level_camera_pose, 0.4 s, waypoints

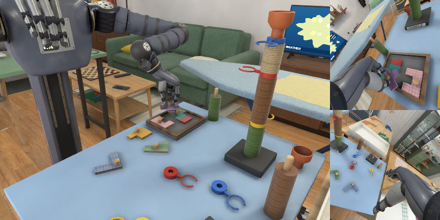R -241 92 518, 0 100 0, 63 0 -77, 96, tips 15 -12 123, 21 106 124, 4 106 125, -13 107 122, -28 104 102. L 19 389 826, 0 100 -1, -100 0 -8, 4, tips 15 -34 125, 15 -62 125, 7 -44 72, -10 -40 64, -21 -39 58. Base. Camera 462, 0 46 89, 100 -1 0
R440523379500600500563500423096t500500500i500500500m500500500r500500500l500500500 L505597457500600499400500492004t500500500i500500500m500500500r500500500l500500500 B500500500

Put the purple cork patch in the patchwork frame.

L505598457500600500416500446001t500499500i500501500m500500501
